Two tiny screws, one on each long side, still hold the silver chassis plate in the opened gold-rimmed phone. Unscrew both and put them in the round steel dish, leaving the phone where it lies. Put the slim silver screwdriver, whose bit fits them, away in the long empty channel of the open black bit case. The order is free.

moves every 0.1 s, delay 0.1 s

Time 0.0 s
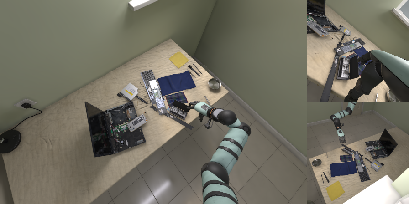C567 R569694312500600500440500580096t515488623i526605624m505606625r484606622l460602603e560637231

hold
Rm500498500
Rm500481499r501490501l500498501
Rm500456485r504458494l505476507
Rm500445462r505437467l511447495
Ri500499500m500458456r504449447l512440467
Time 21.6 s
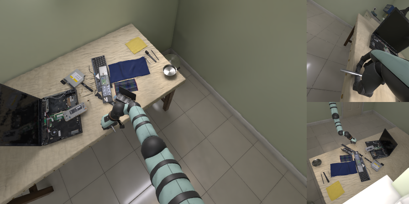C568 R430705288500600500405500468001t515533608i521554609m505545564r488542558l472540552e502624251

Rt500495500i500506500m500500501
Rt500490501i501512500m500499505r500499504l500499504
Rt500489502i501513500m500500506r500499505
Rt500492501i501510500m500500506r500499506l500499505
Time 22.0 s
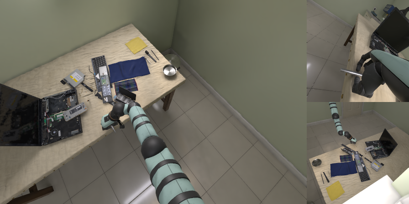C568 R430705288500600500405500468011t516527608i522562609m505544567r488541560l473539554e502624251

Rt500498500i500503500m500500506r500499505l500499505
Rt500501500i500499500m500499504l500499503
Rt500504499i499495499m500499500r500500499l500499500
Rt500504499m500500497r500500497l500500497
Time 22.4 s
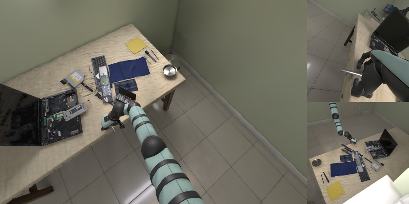C568 R431705288500600500405500468016t516524608i523568609m505544574r489540565l473538559e502624251

Ri500496499m500500497
Rt500502500m500500497r500500497l500500498
Rt500502500i500498500m500500497r500500497l500500498
R500499500t500501500i500500501m500500498r500500498
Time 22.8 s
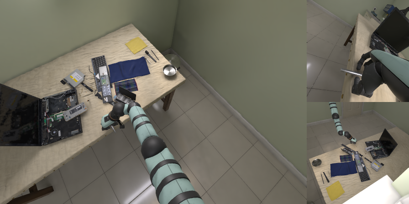C568 R431705288500600500405500468010t516528607i522563608m505544570r489540561l473538556e502624251

R500496500t500496501i500504501m500500502r500500502l500500501
R500492500t500492501i501509501m500500505r500500505l500500504
R500489500t500492502i501510501m500500505r500500506
R502485497t500494501l500500503
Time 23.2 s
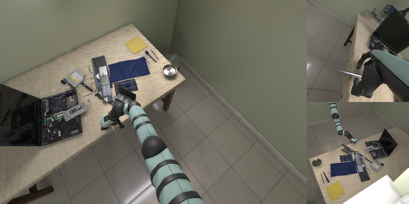C568 R431702288500600500405500468017t516524608i523569609m505543572r489540564l473537558e502624250

R506479492t500497500
R509478489m500500501
R509480489
R506487492
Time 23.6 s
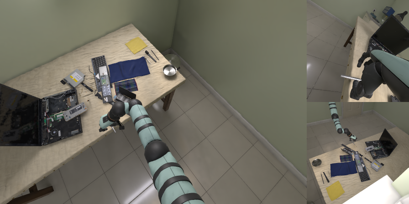C568 R433694284500600500405500468024t516520609i523573610m505543574r489540566l473537560e505628247

R503495497
hold
hold
hold
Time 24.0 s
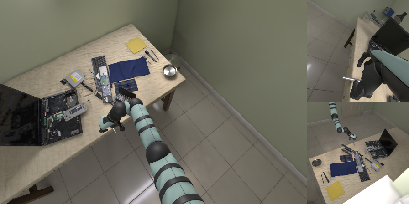C568 R435691283500600500405500468024t516520608i523573610m505543574r489540566l473537560e506629246

hold
R499499500
hold
R499500500
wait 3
Rt500499501i500501502
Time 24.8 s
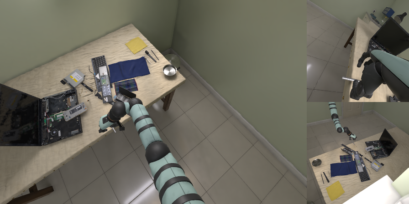C568 R434691283500600500405500468024t516520608i523573610m505543574r489540566l473537560e506629246

Rt500495507i500508509m500501511
Rt499485514i501519515m500510532
Rt499474513i502525512m500539546
Rt500475507i502520505m500559537
Rm500545518
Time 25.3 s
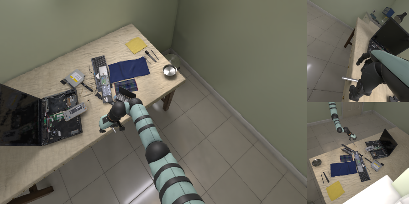C568 R434691283500600500405500468054t515505622i525593625m505554607r489540566l473537560e506629246

Ri500504500m500525503
Rt500497500i500503500m500511500
hold
hold
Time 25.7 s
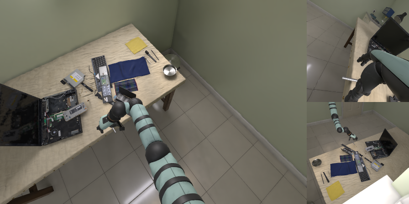C568 R434691283500600500405500468096t515488623i526605625m505602625r489540566l473537560e506629246

hold
R500498500497507500500t500506502i500497501m500496500
R501496499493514500500t500509502i499493501m500493500
R503495499489520500500t500512501i499491500m500490500
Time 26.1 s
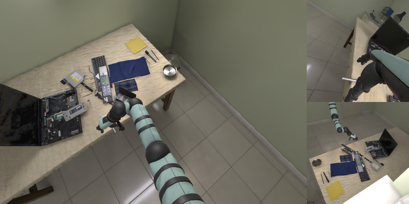C568 R434691283500600498404500472096t515489623i526603625m505605625r489540566l473537560e506629246

R503494499486525500500t500511500i499492499m500489500
R504494499485527500500t500509499i500495498m500489500
R504494498486528500500t500509500i500495499m500489500
R504496498486528501500t500510500i499493500m500489500
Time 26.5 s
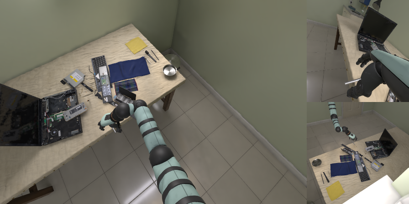C568 R435688281496598479400498508074t515503625i525592625m505592625r489540566l473537560e510633242

R504498497486528502500t500511500i499491500m500489500
R505500498486527502500t500511500i499490500m500489500
R505501497486528502500t500510500i499489500m500489500
R505502497487528502500t500509500i499489500m500489500
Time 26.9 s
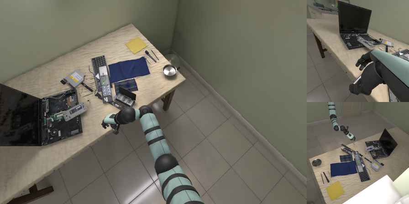C568 R437687280482591463413503549050t515516624i524582625m505578625r489540566l473537560e515639233

R505502496488528502500t500509500i499489500m500495500
R505502496488528503500t500503500i500495500m500495500
R505502495489528504500t500503500i500495500
R506502495490529505500t500502499i500498500m500497499r500500499
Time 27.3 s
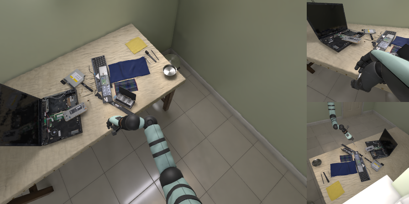C568 R438687278461582458441513580029t515526625i522570625m505569626r489540566l473537560e520644221

R505502495490529505500t500507498i500496499m500496498r500500497l500500498
R505503494491529506500t499500500i500499500m500499500r500500499l500501500
R504502494492529507500t500502500i500498500m500499500l500500499
R505503492493529508500t500504500i500498500m500498500r500501498l500500498
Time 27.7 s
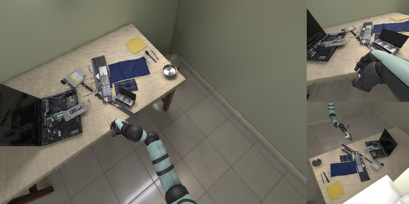C568 R439687277438572468479524595021t515530623i522566625m505564624r489540564l473538558e526648204

R505502494495529509500t500499500i500500501m500501500r500500501l500500501
R505502493496528509500i500501500
R504502493497528510500l500500502
R503503493498528512500
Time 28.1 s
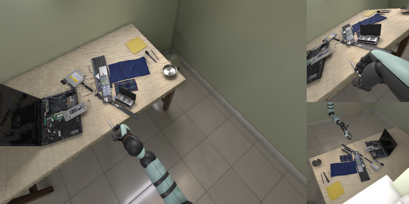C568 R441688275422562489512532594020t515530624i522566626m505565625r489540565l473538558e534648191

R503504492500528513500
R503504492501528513500
R502504491502528514500
R501506492504526516500
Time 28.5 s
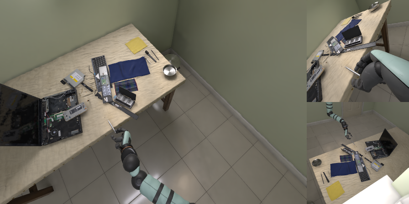C568 R443688273414544527546542578024t515528624i522566625m505566625r489540566l473538560e540648190

R501509492506525517500
R501512492508524517500
R499513493509522517500
R498514495508519516500
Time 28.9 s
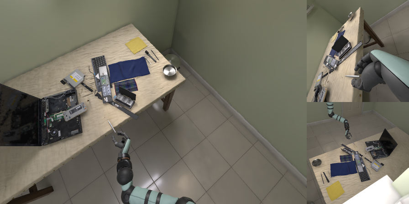C568 R445691271423519561561550561024t515528624i522566625m505566625r489540566l473538560e531648194

R497515497506515513500
R496517501503509508500
R496519505501504503500
R497518506
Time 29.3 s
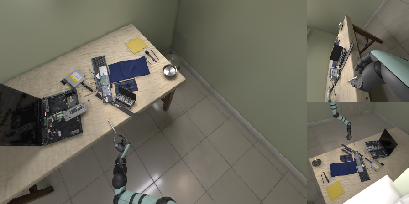C568 R444697270437498578563557552024t515528624i522566625m505566625r489540566l473538560e513647195

R496513505
R497508502
R499503501
hold
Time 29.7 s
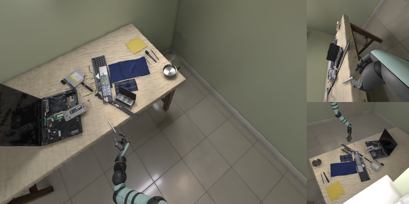C568 R443703272438498579564557552024t515528624i522566625m505566625r489540566l473538560e505645195

hold
R498500503
R495500507
R492500510
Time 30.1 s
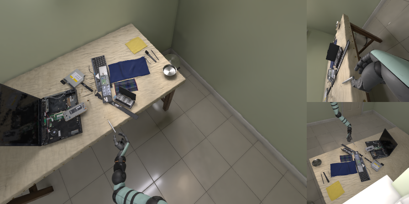C568 R442703273438498579564557551024t515528624i522566625m505566625r489540566l473538560e505645196

R491501512
R491500513
R490500513
R492500510
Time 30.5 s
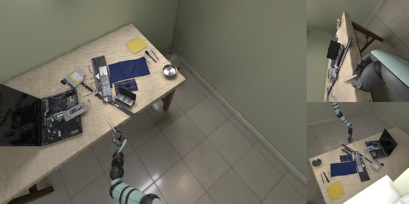C568 R438703278438498578564557552024t515528624i522566625m505566625r489540566l473538560e499643198

R494500507
R498500504
hold
hold
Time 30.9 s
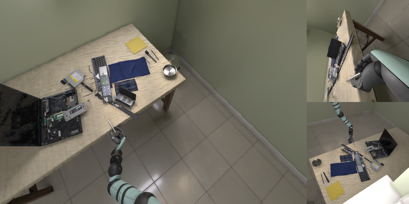C568 R436703281438498578564557551024t515528624i522566625m505566625r489540566l473538560e495641200

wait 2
Rt500501500i500499500m500499500
Rt500504500i500496500m500496500
hold
Rt500504500i500496500m500496500
Rt500503500i500496500m500496500
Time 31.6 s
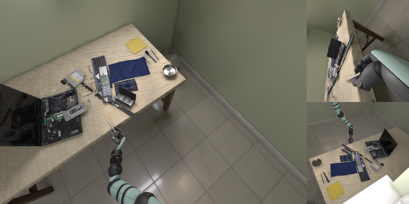C568 R436703281438498578564557551017t515531624i522563625m505562625r489540566l473538560e495641200

Rt500503500i500496500m500496500
Rt500503500i500495500m500496500
Rt500503500i500495500m500496500
Rt500503500i500495500m500496500
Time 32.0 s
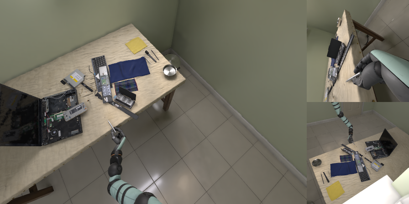C568 R436703281438498578564557551009t515534624i521558625m505558625r489540566l473538560e495641200

Rt500503500i500495500m500495500
Rt500499500m500495500
Rt500501500i500498499m500501500
Rt501509497i500496498m500498498r500500499l500500499
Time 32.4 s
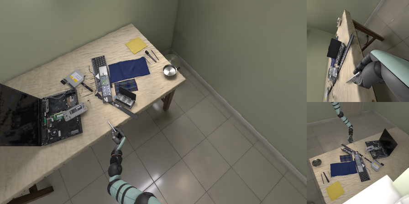C568 R436703281438498579564557551004t515534624i521554626m505552625r489540566l473538560e495641200

Rt502518494i499493497m500495497r500500497l500500497
Rt503521492i499490496m500492496
Rt502515495i499491497m500495498r500500497
Rt502511497m500498499r500500497l500500498
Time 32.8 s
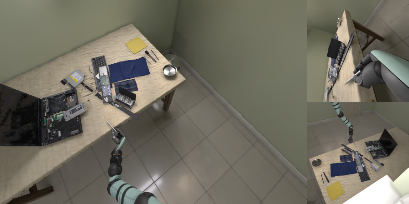C568 R436703281438498578564557551000t515539623i521555626m505550623r489540563l473538557e495641200

Ri499490496l500500498
Rr500500497l500500498
Rr500501497l500500498
R500498500
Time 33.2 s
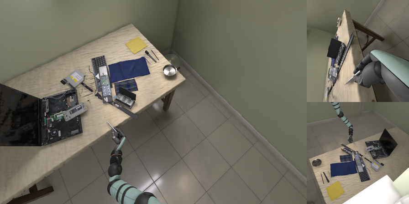C568 R436703281438498578564557551000t515538624i521555626m505550623r489540560l473538555e495641200

R500495500r500501498l500501498
R500493500
R500491500r500501498l500501498
R499489502
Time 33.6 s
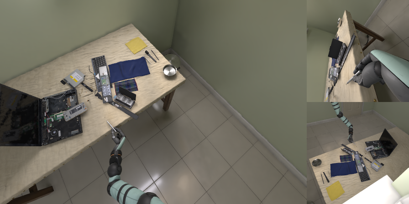C568 R436701281438499579564557551000t515538624i521555626m505550623r488541557l473539553e497642199

R497487504
R493483510t502511496r500501499l500501499
R488479515
R484475522
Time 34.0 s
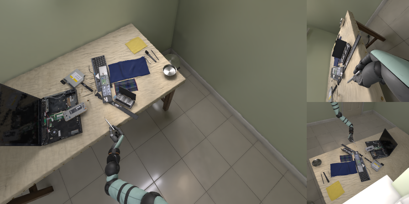C568 R434694284438499578564557551000t515539624i521555626m505550623r488543556l472540551e501643200

R481472526
R480471528
R481472526
R484476522
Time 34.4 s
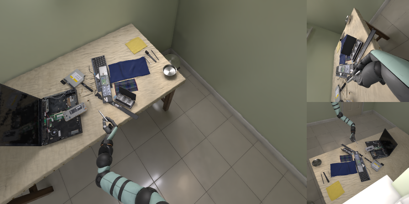C568 R426682295438499579564557551000t516539624i521555626m505550623r488543555l472540551e497641204

R488482516t499510496i499489496m500500501
R494491509
hold
hold
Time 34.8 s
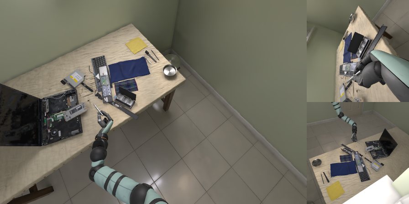C568 R421675301438499578564557551000t515539623i521555626m505550624r488543555l472540551e492639207

hold
hold
R500497500
R500492500e501493500
R500487500e501486500
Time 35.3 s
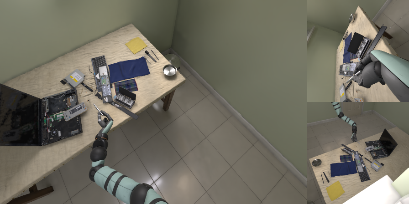C568 R421675301438498578564557551000t515539623i521555626m505550624r488543555l472540551e492639207

R500482500e501482500
R500478500e502482499
R500477500e502482499
R500479500e501482500
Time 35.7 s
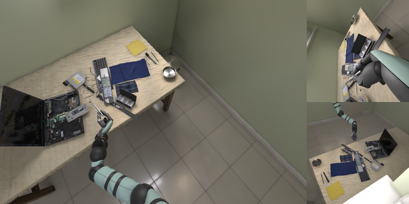C568 R421674299438498579564557551000t515539623i521555626m505550624r488543555l472540551e492640205

R500481500e501481500
R500482500e500481500
R500481500e501481500
R500482500e500481500
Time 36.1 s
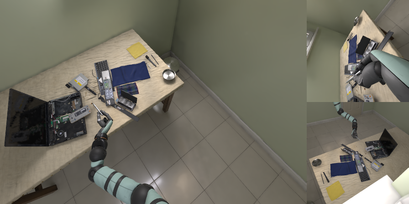C567 R418671307439499579564557551000t515539623i521555626m505550624r488543555l472540551e488637212

R500483500e500481500
R499481500e501481500
R499480500e501481500
R500481500e501481500
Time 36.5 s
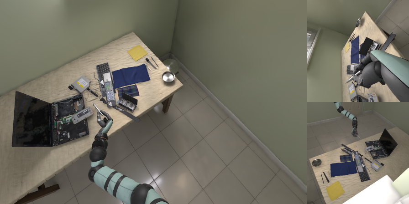C568 R422672303438499579564557551000t515539623i521555626m505550624r488543555l472540551e493638208

R500483500e501481500
R500482500e501481500
R500480500e501481500
R500481500e501481500
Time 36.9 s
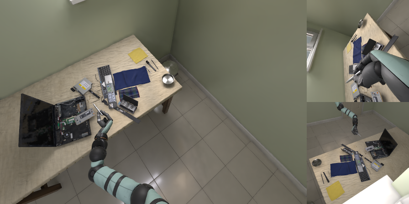C568 R421672303438498579564557551000t515539623i521555626m505550624r488543555l472540551e492638209

R500482500e501481500
R500482500e501481500
R500481500e501481500
R500481500e501481500
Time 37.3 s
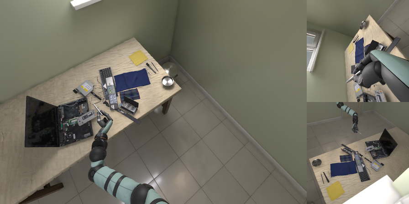C568 R422677302438498579564557551000t515539623i521555626m505550624r488543555l472540551e493642207

R500483500e500481500
R500487500e499480501
R500492500t500509497m500499499e499485501
hold
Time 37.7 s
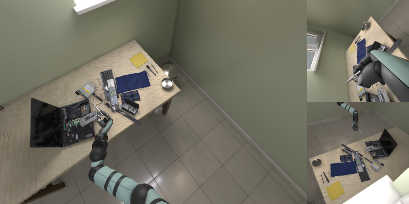C568 R420673302439498579564557551000t515539623i521555626m505550624r488543555l472540551e490637208

hold
hold
hold
hold
